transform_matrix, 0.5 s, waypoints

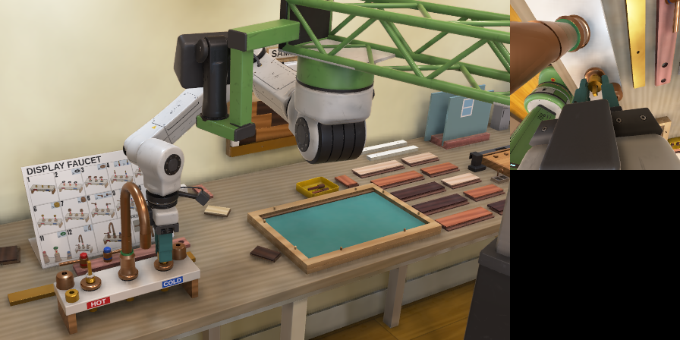R 642 153 905, 0 1 -100, 88 -47 0, 26. Base. Camera -320 948 1670, 60 -68 -41, -74 -67 3
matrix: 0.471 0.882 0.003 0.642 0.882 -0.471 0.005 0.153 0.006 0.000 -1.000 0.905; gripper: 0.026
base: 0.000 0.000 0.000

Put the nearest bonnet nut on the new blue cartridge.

matrix: 0.470 0.883 0.003 0.643 0.883 -0.470 0.003 0.155 0.004 0.001 -1.000 0.901; gripper: 0.000
